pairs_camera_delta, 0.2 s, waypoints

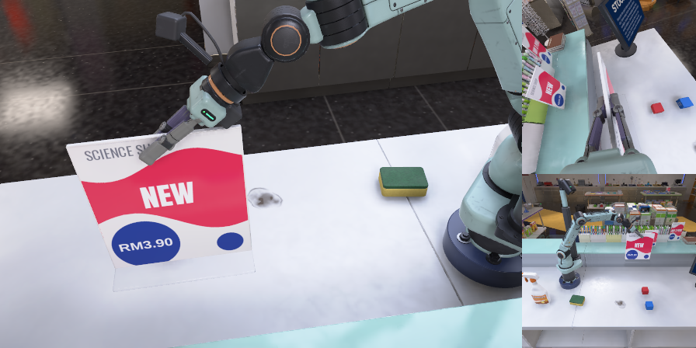R -126 -31 548, -75 56 36, -12 -65 75, 6. Camera 721, -5 -75 -66

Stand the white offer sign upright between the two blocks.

position x=-17 y=-21 z=+58 rotation rx=+0.0 ry=+0.1 rz=+0.0 grip=-5
